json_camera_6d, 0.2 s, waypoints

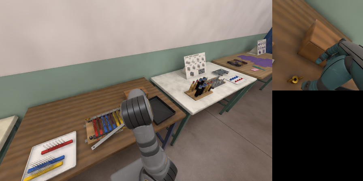R -20 106 802, -8 77 63, -17 -64 75, 29, tips 13 10 105, 12 68 106, 6 37 62. Base. Head -26 38. Camera 652, 0 -78 -62
{"arm": {"position": [-0.020, 0.106, 0.802], "rotation": [-0.983, 0.046, -0.179, -0.168, -0.635, 0.754], "gripper": 0.029, "thumb": [0.013, 0.010, 0.105], "index": [0.012, 0.068, 0.106], "middle": [0.006, 0.037, 0.062]}, "base": [0.000, 0.000, 0.000], "head": [-0.462, 0.670]}

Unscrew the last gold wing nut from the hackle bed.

{"arm": {"position": [-0.019, 0.105, 0.801], "rotation": [-0.978, 0.130, -0.161, -0.207, -0.612, 0.764], "gripper": 0.030, "thumb": [0.013, 0.010, 0.105], "index": [0.012, 0.069, 0.106], "middle": [0.006, 0.037, 0.062]}, "base": [0.000, 0.000, 0.000], "head": [-0.462, 0.670]}
